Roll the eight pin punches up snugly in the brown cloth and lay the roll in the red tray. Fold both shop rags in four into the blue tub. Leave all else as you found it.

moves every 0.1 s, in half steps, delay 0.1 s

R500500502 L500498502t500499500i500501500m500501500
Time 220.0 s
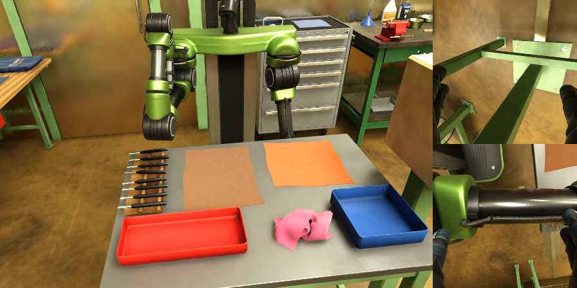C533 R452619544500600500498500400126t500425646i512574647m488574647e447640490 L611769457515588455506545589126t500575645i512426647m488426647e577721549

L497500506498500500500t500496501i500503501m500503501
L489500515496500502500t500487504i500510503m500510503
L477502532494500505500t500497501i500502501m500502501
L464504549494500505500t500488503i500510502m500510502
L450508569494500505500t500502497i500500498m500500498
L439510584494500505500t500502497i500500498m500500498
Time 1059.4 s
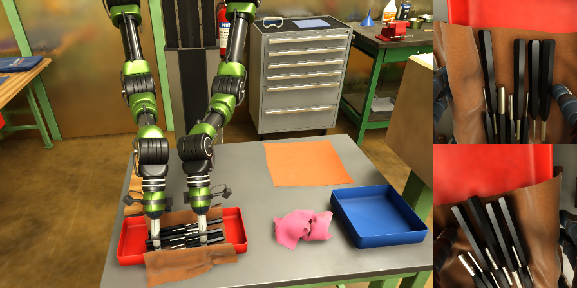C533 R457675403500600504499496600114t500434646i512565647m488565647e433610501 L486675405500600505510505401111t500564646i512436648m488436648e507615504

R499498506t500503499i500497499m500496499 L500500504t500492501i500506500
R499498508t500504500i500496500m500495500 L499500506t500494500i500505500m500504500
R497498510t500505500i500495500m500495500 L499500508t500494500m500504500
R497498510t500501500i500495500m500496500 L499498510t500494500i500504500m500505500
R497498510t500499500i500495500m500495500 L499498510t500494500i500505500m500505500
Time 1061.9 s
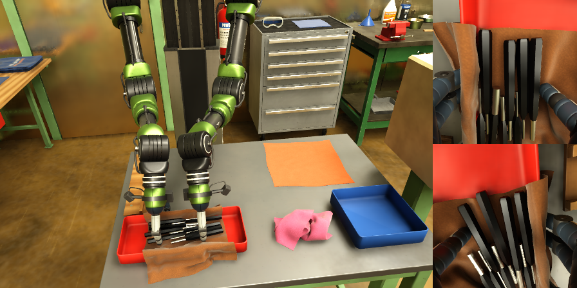C533 R457676407499600505499495600077t500451646i512545647m488546647e432613505 L485676409500600505510505401079t500549645i512453647m488453647e508618507

Rt500507500 Lt500496500i500502500
Rt500508500i500496500m500495500 Lt500496500m500501500
Rt500509500i500495500m500494500 Lt500497501
Rt500509500i500494500m500493500 Li500501500
Rt500502500i500501500m500499500 Lt500494500i500502500m500502500
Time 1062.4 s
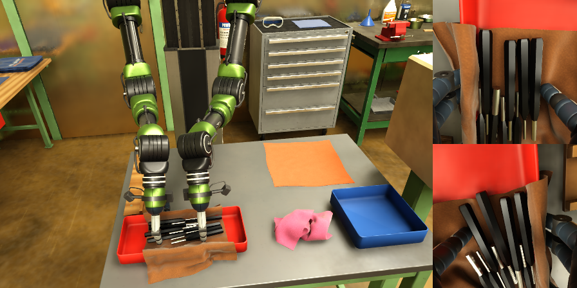C533 R456676407499600505499495600074t500453645i512543647m488545647e432613505 L485676409500600505510505401081t500551645i512453647m488453647e508618507

Lt500490500i500505500m500505500
Ri500502500 Lt500488500i500507500m500506500
Rt500503500 Lt500491500i500505500m500505500
Rt500504500 Lt500491500i500506500
Rt500505501m500497500 Lt500493500i500505500
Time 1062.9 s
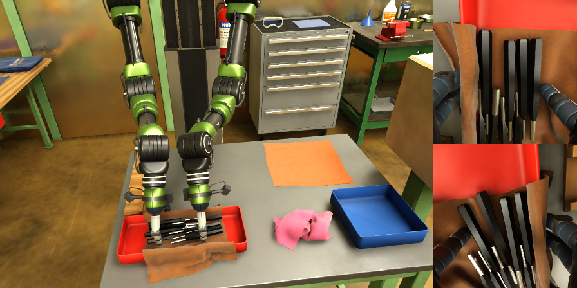C533 R456676407499600505499495600077t500451645i512545647m488546647e432613505 L485676409500600505510505401079t500549645i512453647m488453647e508618507

Lt500494500i500504500m500503500
Rt500506500 Lt500495500i500503500m500502500
Rt500507500 Lt500496500i500502500
Rm500496500 Lt500497500m500501500
Rt500507500 Li500502500
Lm500502500
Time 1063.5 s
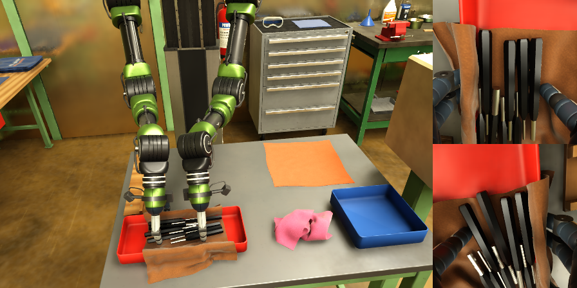C533 R456676407499600505499495600076t500452646i512545647m488546647e432613505 L485676409500600505510505401080t500550645i512453647m488453647e508618508

Lt500494500i500503500m500503500
Rt500507500m500495500 Li500504500
hold
Rm500494499
hold
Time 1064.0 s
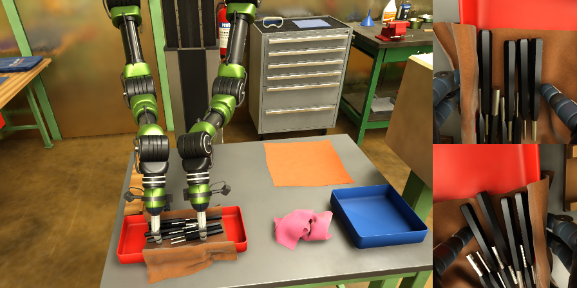C533 R456676407499600505499495600075t500453646i512545647m488546647e432613505 L485676409500600505510505401080t500550645i512453646m488453647e508618507

Li500503500
Rt500508500m500494500
Rm500493500
hold
hold
Rt500508499m500492500
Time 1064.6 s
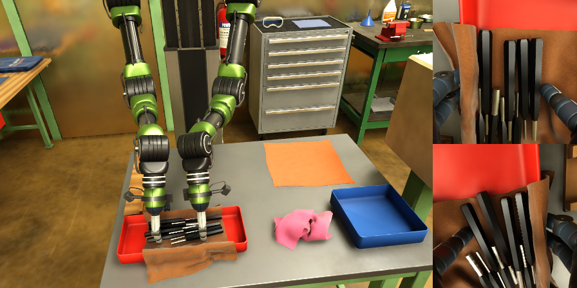C533 R456676407499600505499495600075t500454646i512545647m488546646e432613505 L485676409500600505510505401080t500550645i512453646m488453647e508618507

hold
hold
Rm500491500 Lt500493501i500504500m500504500
Rt500507500
Lt500492500i500505500
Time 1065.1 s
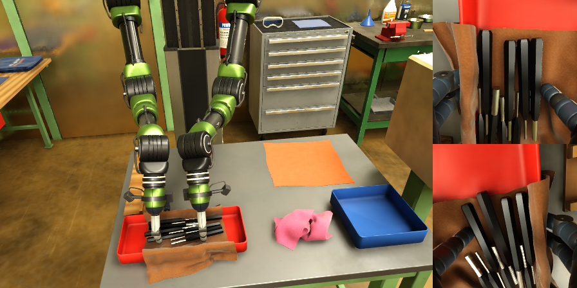C533 R456676407499600505499495600074t500455645i512545647m488546646e432613505 L485676409500600504510504401081t500551645i512453646m488452647e508618508

Lt500490500i500506500m500506500
Rm500490500 Lt500487500i500508500m500508500
Lt500488500
Ri500499500 Lt500490500i500507500m500507500
Rm500489500 Lt500492500i500506500m500505500
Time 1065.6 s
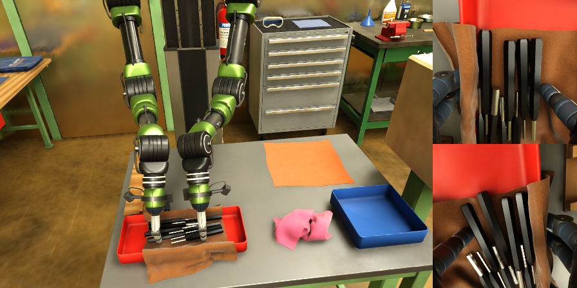C533 R456676407499600505499495600074t500454645i512545647m488546647e432613505 L485676409500600504510504401079t500549645i512453647m488453647e508618508

Rt500502501i500504500m500494500 Li500505500
R500496504498500498500t500501501 Lt500496500i500502500m500502500
R500494504t500498501i500507500m500499501 L498494504t500504500i500495500m500495500
R500492504t500497501i500506500m500501501 L498492504498500500500t500506500i500493500m500493500
R500488502498500500500i500504499 L501488506m500494500
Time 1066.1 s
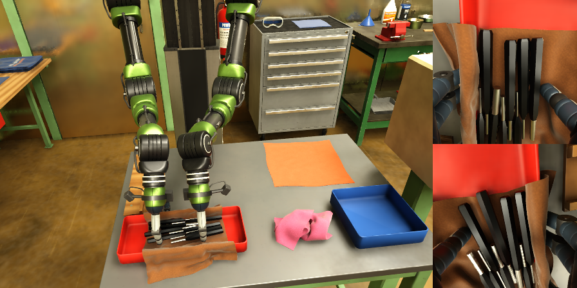C533 R456675407500600504499496600080t500451646i512550647m488546647e432614505 L485676409500600505510505401084t500552645i512451647m488450647e508618508

R500486502496500500500t500497500m500504500 L501484506496500500500i500497500
R500480504t500498499i500499500m500504499 L501478506496500498500t500500501m500500499
R501474506494500501500t500498499i500499500m500504499 L501474508494500499500t500499500
R501470508494498501500t500500499i500498500m500500499 L501470508t500498500i500501500m500501500
R499470508494498501500i500499500m500501500 L499470508494500501500t500493500i500505500m500504501
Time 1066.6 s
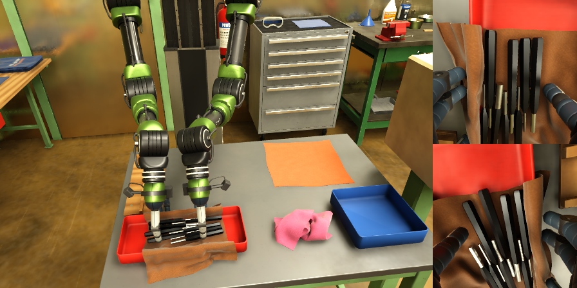C533 R457672407500600502499498600087t500447646i512552646m488551647e432615507 L485672410500600502510502401090t500554646i512446647m488447646e508619509

R499470510i500499500 L499470508t500499500i500502500m500503500
R499474510496498500500m500501500 L499474510494500501500m500501500
R501480512494498501500t500503500i500498500m500498500 L501480510494500499500t500498500i500501500m500501500
R501486512490498499500t500510500i500492500m500492500 L501486514490500499500t500493500i500505500m500503500
R501488516486500499500t500504500i500495500m500496500 L502488518486500497500t500499500i500501500m500501500
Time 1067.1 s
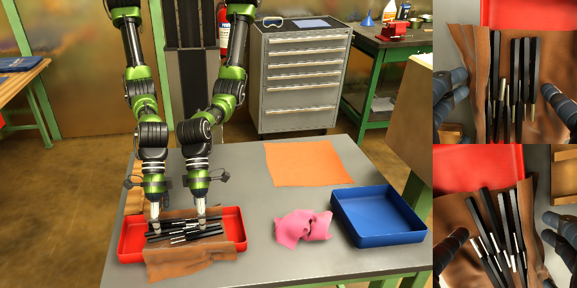C533 R457667409500600498497502600083t500450645i512550646m488550647e431618510 L485667411500600498510498401083t500550646i512450647m488450647e509621512

R500492520484500499500t500508500i500493500m500494500 L502492522484500497500t500492500i500507500m500508500
R500492524482500500500t500501500i500498500m500498500 L500492526484500497500t500498500i500502500m500503500
R500494528482500500500 L503494530484500499500t500494500i500504500m500504500
R503494530482498500500t500501500i500499500 L503494532484500499500t500488499i500510500m500509500
R503494532484498499500t500506500i500496500m500496500 L503494534484500499500t500498500i500502500m500502500
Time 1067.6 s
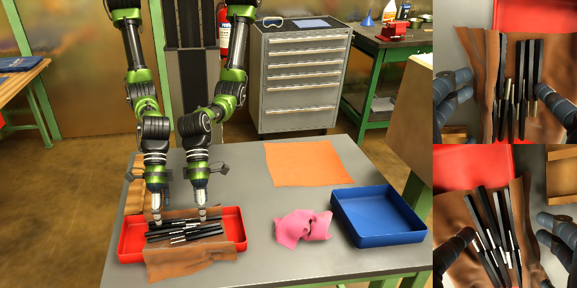C533 R457666412500599487497513599071t500456645i512544646m488544647e430624518 L486666415501599487510487401070t500543646i512455647m488456647e510626520

R503494532484498499500t500501500i500499500m500500499 L503494536484500497500t500493499i500507500m500507500
R503494532484500499500t500508500i500493500m500493500 L503494536484500497500t500504500i500500499m500499500
R503496532482500500500t500502500i500497500m500498500 L503496536482500498500t500501500i500502500m500502500
R503496530482500500500t500505500i500496500m500496500 L503496534482500500500
R502498528482500500500t500511498i500491499m500491499 L503496530484500497500t500498500i500501500
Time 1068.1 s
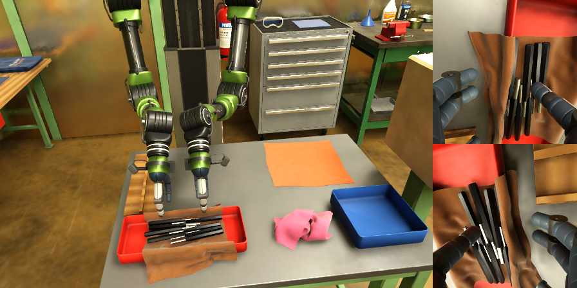C533 R457665418501597475497525597060t500462645i512539646m488540647e428629528 L486665421503597476510475404061t500539645i512461646m488461647e512632531

R502498524482500500500t500501500i500499500m500499500 L502496528484500497500t500490499i500507499m500507499
R502498522484498499500t500507499i500494500m500494500 L502496522484500497500t500499500i500501500m500501500
R499498516484498499500t500498501i500499501m500498501 L502498518484500499500t500493499i500506499m500507499
R501498512486498499500 L499498512486502499500t500501501i500502501m500502501
R501498508m500499500 Lm500501500
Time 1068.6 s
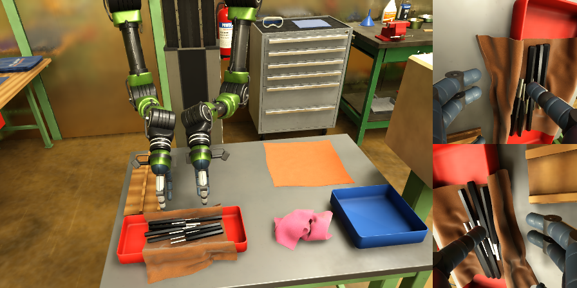C533 R458665422501593464496536593047t500469645i512533647m488533647e426633537 L487665426504594465510465407049t500533645i512466646m488467646e515635540

hold
Rt500499500 L500500504498500500500t500501500
R500500502498500500500
L500498502
hold
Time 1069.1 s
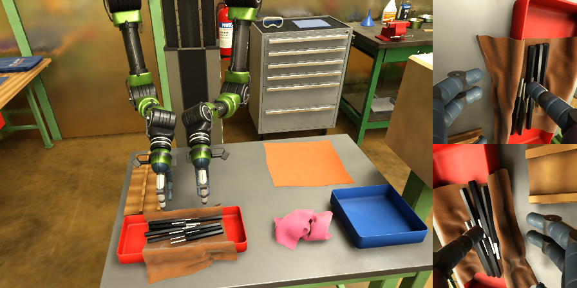C533 R458665422502592461496539592049t500466646i512533647m488532647e425634539 L487665426504592462509462408051t500535646i512467647m488466646e515636542

hold
hold
hold
R500500500 L502500500
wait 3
R498498502t500501500i500499500 L503500508502496500500t500496500i500504500m500503500
R496496502498502500500 L507502513504492500500t500497499i500503499m500502500
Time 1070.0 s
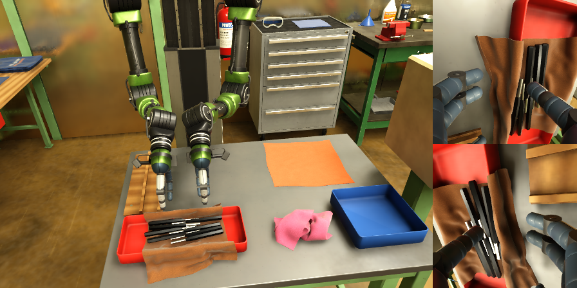C533 R458665422502592461496539592049t500466646i512533647m488532647e425634539 L487665426503592462509462408051t500535646i512467647m488466646e515636542

R494496501t500505499i500495499m500496499 L514506523508488501500t500489498i500509498m500508499
R492494501496502500500t500503500i500497500m500497500 L521510528508488501500t500494500i500507500m500506500
R490492501t500507499i500494499m500495499 L523512530510488501500i500504501m500510501
R488492501496500498500t500501500i500499500m500498500 L522512526508488501500t500497501i500503501m500504501
R488492501496500498500t500504500i500496500m500497500 L520514518508488501500t500496500i500505500m500505500
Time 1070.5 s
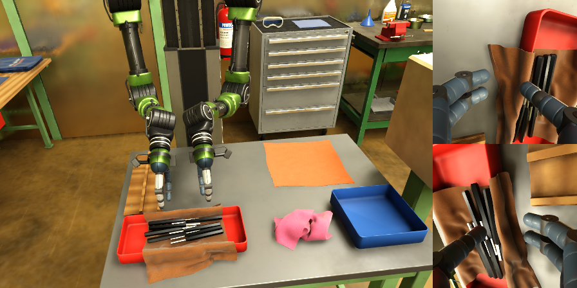C533 R457664422501591460497540591041t500471645i512529647m488529646e424634540 L490666430505594466515466407035t500526645i512475646m488474646e516636544

R486492501496502500500t500499501i500500501m500501501 L517516513506490501500t500495500i500505500m500506500
R488492501496502500500m500500501 L515518509506492501500t500495500i500505500m500505500
R488494501496502500500t500499500i500499500 L513520507506494501500t500496499i500504499m500504499
Ri500499500m500498500 L512522505506494501500t500498500i500503500m500502500
R494496503496500500500t500501500 L510522503506494501500t500496499i500504499m500504499
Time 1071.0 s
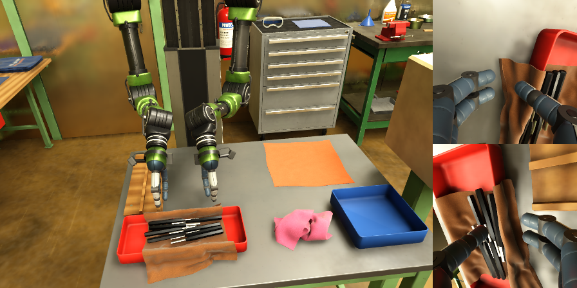C533 R454663421501590457498543590039t500472646i512527647m488528647e423635541 L493670432506596471522471407021t500520645i512481647m488482647e517636544

L508522501506494499500t500489496i500508497m500509497
L506520501506494501500t500499500i500501500m500502500
L504518500510496501500t500496499i500504499m500504499
L502516500514496505500t500503503i500498502m500497502
L502514498518498504500t500498500i500501500m500502500
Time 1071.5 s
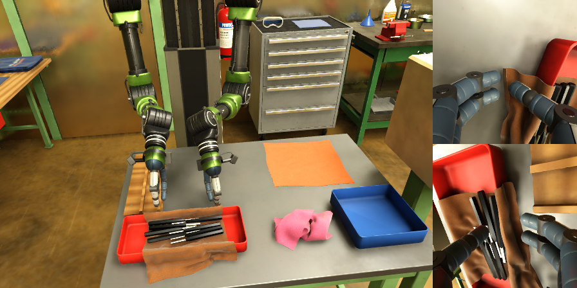C533 R453663421501590456498544590037t500473646i512527647m488527647e423635542 L495674432506597476526475407010t500514644i512486645m488487645e516636543

L502514496521500506500t500503501i500498501m500498501
L502512496521500506500t500502501
L502508496521500506500
L500504500
hold
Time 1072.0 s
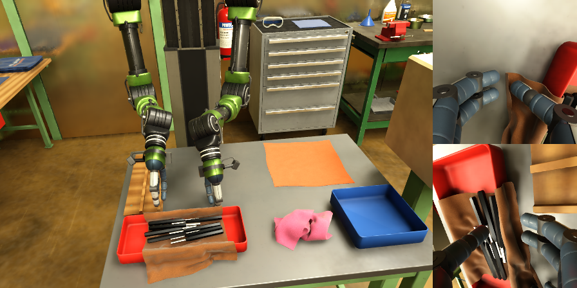C533 R454663421501590456498544590037t500473646i512527647m488527647e423635542 L495677432503599490527489404013t500516645i512485646m488486646e515634536

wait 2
Lm500499501
hold
L500498502t500497499i500501500m500501500
L500494502496502500500t500490496i500507498m500507498
L502486500494504501500t500485493i500511496m500511495
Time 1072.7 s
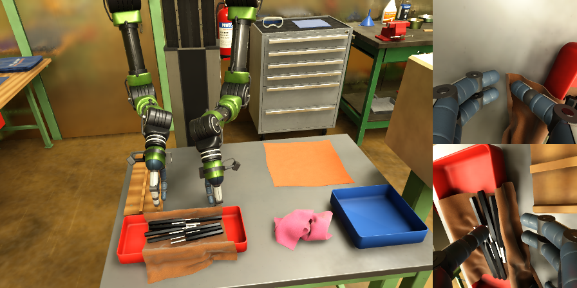C533 R454663421501590456498544590037t500473646i512527647m488527647e423635542 L495678432502600493527493404013t500516645i512485646m488486647e515633535

L502476500492504499500t500481490i500516493m500516493
L502470500492504499500t500489495i500509496m500509496
L502468500492504499500t500506506i500498504m500497504
L502466498492506499500m500497504
L502466496492506499500t500504505i500499503m500500503
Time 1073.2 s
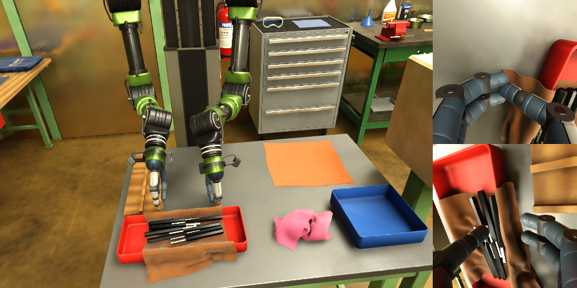C533 R454663421501590456498544590037t500473646i512527647m488527647e423635542 L495674431502599488525488404000t500503641i512494644m488495644e516634537

L500464496492506499500t500502501m500499500
L500462496492506499500t500491496i500508497m500508497
L500462496494506499500t500482490i500515493m500514493
L500464496494506499500t500479488i500517491m500517492
L500468496494506499500t500487493i500511495m500510495
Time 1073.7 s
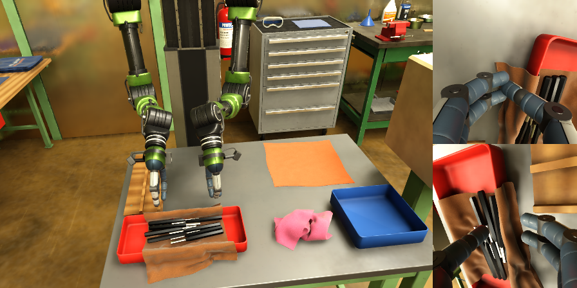C533 R454663421501590456498544590037t500473646i512527647m488527647e423635542 L495667430502599483521483404000t500503643i512497645m488497645e516634537

L500474498494506499500t500495498i500505498m500505498
L500482500t500502501i500499500m500499500
L500490500496504498500t500503501i500499500m500498501
Li500499500
hold
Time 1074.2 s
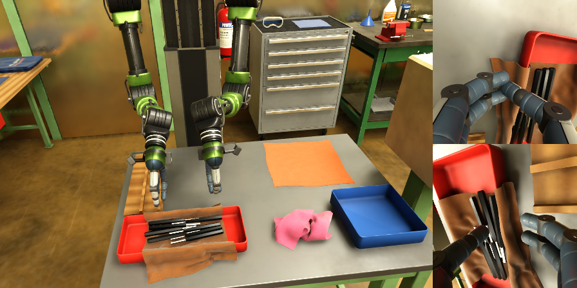C533 R454663421501590456498544590037t500473646i512527647m488527647e423635542 L495662429503598479517479404000t500504644i512496646m488496646e516634537

L500498502500500500500
hold
Lm500501500
hold
L498502504500498500500i500501500
L498508504500496500500t500499500
L499516508500494500500
L499522508498492498500
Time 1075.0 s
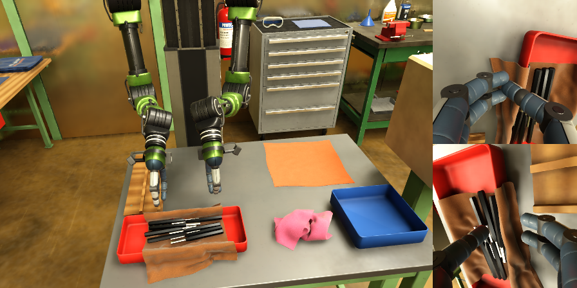C533 R454663421501590456498544590037t500473646i512527647m488527647e423635542 L495662429503598479517479404000t500505644i512496646m488496646e516634538

L499530512498492498500
L497534512498492500500
L497538512500492500500
L497536510500492500500
L499534510500492498500t500503501i500498500m500498500
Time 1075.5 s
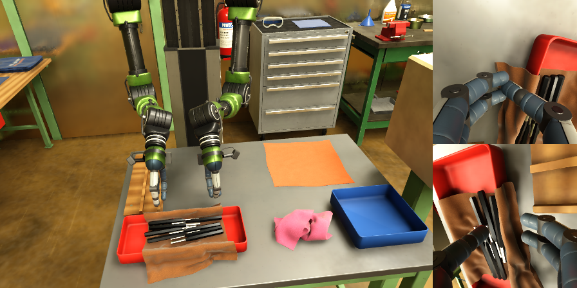C533 R454663421501590456498544590037t500473646i512527647m488527647e423635542 L495668431504598479522478405000t500504644i512496646m488496646e516635540

L499530508t500508501i500493500m500493500
L501526506504494502500t500511502i500490501m500490501
L500524502512496503500t500509501
L502520500516498505500
L502518498520500504500
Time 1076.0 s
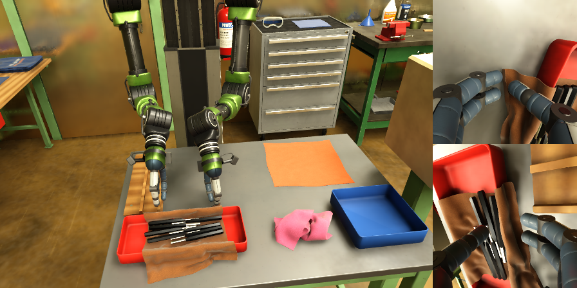C533 R454663421501590456498544590037t500473646i512527647m488527647e423635542 L495675432505598481526480406010t500514646i512487647m488487647e516635540

L502512498521500506500
L500510498519500506500t500495500i500505500m500505500
L500504498512500505500i500506500m500506500
L502502498t500495500i500506500m500506500
L502502496t500495500i500506500m500506500
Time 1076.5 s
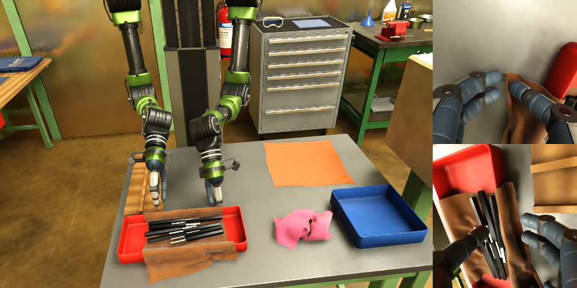C533 R454663421501590456498544590037t500473646i512527647m488527647e423635542 L495677432502600494527494404006t500513646i512489647m488489647e515633534

L502500496502500500500t500495500i500506500m500506500
L501500494t500495500i500506500m500506500
L502500496t500494500i500506500m500506500
L502502496t500494499
L502502498t500493497i500506497m500506497
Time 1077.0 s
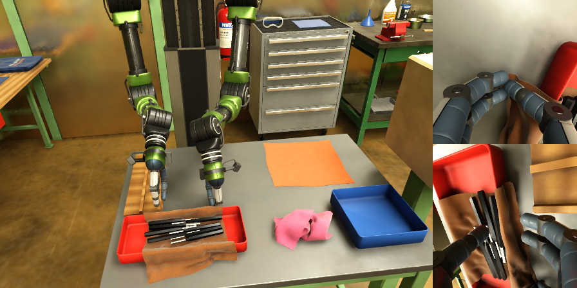C533 R453663421501590456498544590037t500473646i512527647m488527647e423635542 L495677431501600496527495404000t500508647i512495648m488496648e515633532

Lt500483491i500514493m500514493
Lt500476486i500520489m500520489
Lt500475485i500521489m500521489
hold
hold
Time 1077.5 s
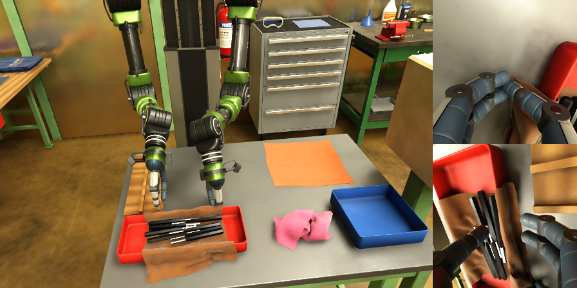C533 R454663421501590456498544590037t500473646i512527647m488527647e423635542 L495678430501600496527495404000t500505646i512498647m488498647e515632532

hold
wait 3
L500496502492500499500
L500492502486500499500
L500488500480500498500
L500484498476500498500
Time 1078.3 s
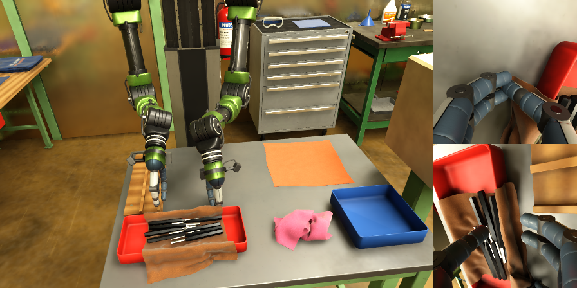C533 R454663421501590456498544590037t500473646i512527647m488527647e423635542 L496677430502600491527491404000t500505646i512499647m488498647e515633533

L499488494476500498500
L499494490476500498500
L499498486476500496500
L499500486474500496500
L499502488474500496500
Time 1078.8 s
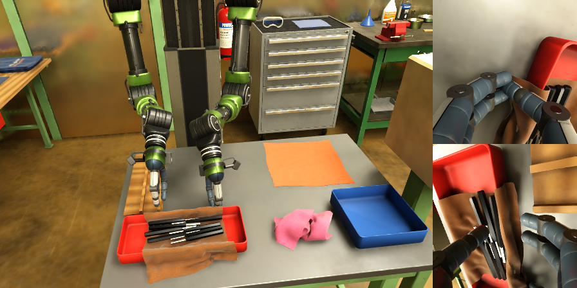C533 R454663421501590456498544590037t500473646i512527647m488527647e423635542 L495676428504597475527475407000t500505646i512499647m488498647e516635539

L499504492476500498500
L500506496482500498500
L500510498
L500510500
L500510502
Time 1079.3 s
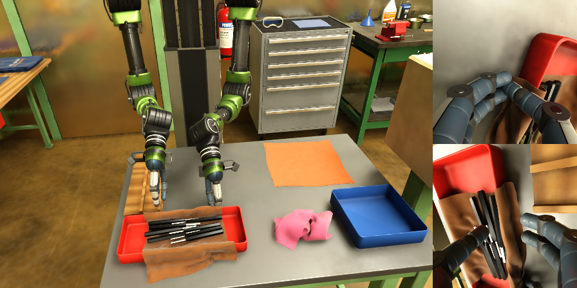C533 R454663422501590456498544590037t500473646i512527647m488527647e423635542 L495677426505593463526463411000t500505645i512499647m488498647e517636543

L500508504502502500500
L499504506506502501500
L499500510508500501500
L497500516510500501500
L496500520510500501500
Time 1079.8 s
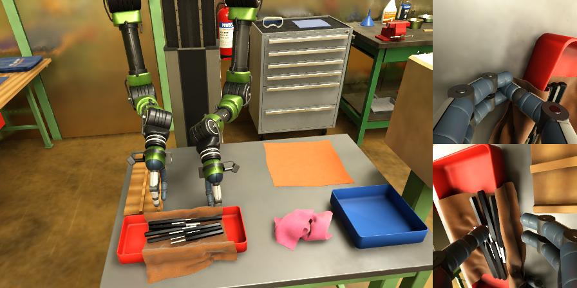C533 R454663421501590456498544590037t500473646i512527647m488527647e423635542 L495678426505594465526465410000t500503644i512500646m488499647e517636543

L496500522510500501500
L496500522510500501500
L496500522510500501500
L496500518510500501500
L497500514510500501500
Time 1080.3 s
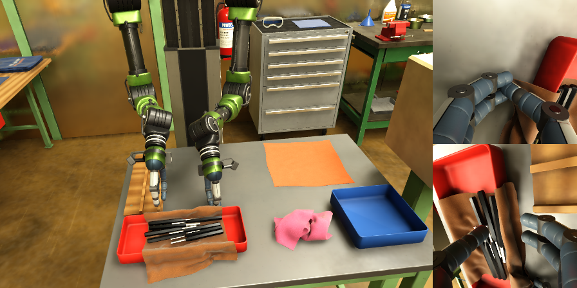C533 R454663421501590456498544590037t500473646i512527647m488527647e423635542 L494678430504596472526472408000t500503644i512500646m488499647e517636544

L499494510512500501500
L499488506512500503500
L500482504512500503500
L500478500512500503500
L500482500
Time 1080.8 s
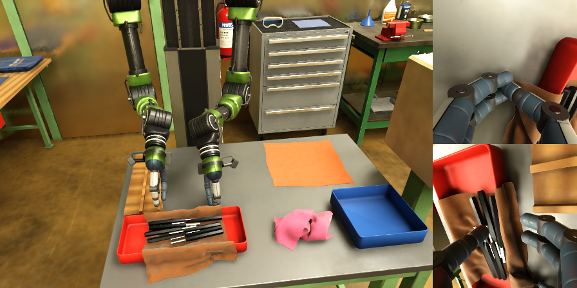C533 R454663421501590456498544590037t500473646i512527647m488527647e423635542 L494677432503598479527479406000t500503644i512500646m488499647e517636542

L500488502506500499500
hold
hold
hold
hold
hold
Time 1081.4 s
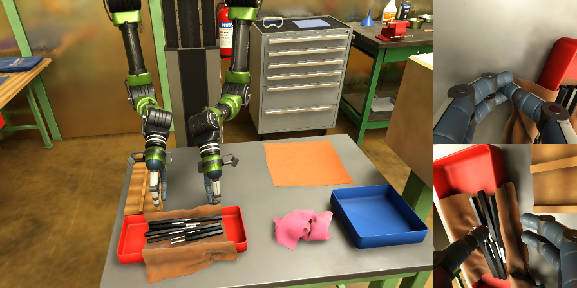C533 R454663421501590456498544590037t500473646i512527647m488527647e423635542 L494675432502598483527483405000t500503644i512500646m488499647e516635540

hold
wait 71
L500496502498502500500
L500490500496504498500
L500482500496506498500
L500476500496506498500
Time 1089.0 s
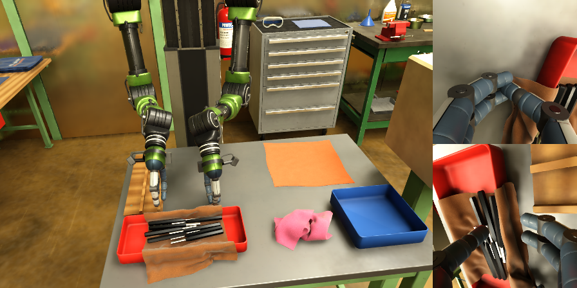C533 R454663421501590456498544590037t500473646i512527647m488527647e423635542 L494674432503598482526482405000t500503644i512500646m488499647e516635540

L500472500496506498500
L502468498496506498500
L501466494498506498500
L501464490500506498500
L501462486500506498500
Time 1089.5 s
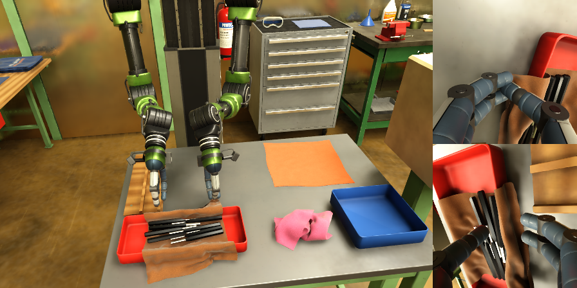C533 R454663421501590456498544590037t500473646i512527647m488527647e423635542 L494669431503598479521479405000t500503644i512500646m488499647e516635540

L501464484500506500500
L503470486500506498500
L503476488500506500500
hold
hold
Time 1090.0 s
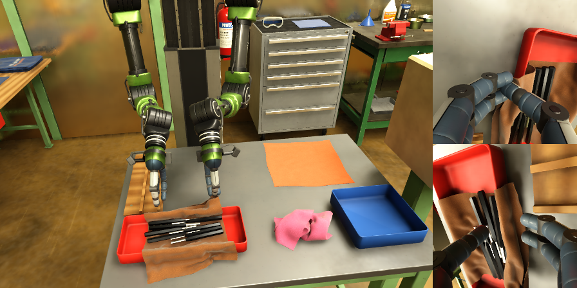C533 R454663421501590456498544590037t500473646i512527647m488527647e423635542 L495663428503598479517479404000t500503644i512500646m488499647e515634537

L500496500
hold
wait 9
R500500504494500499500 L500494504498500498500
R503502508488500499500i500499500m500499500 L501490506
R505504512482500500500 L501484510
